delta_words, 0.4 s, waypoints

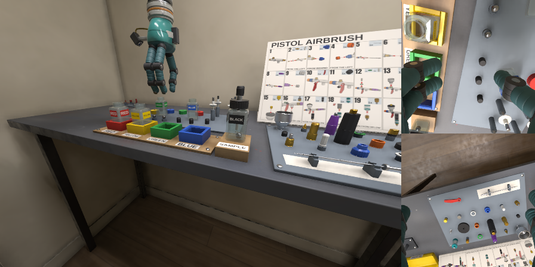R 245 -138 55, 0 100 0, -83 0 56, 126, tips 0 -75 146, 12 74 147, -12 74 147. L -95 7 392, 0 100 -1, 23 1 97, 57, tips 0 38 145, 12 -37 147, -12 -37 147. Base. Head 34 20. Camera 121, 0 35 94, 100 0 0

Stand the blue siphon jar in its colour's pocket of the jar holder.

R right 0 L right 61 down 9 away 60 ccw 9 open 1t500500500i500499500m500500500 B500500500
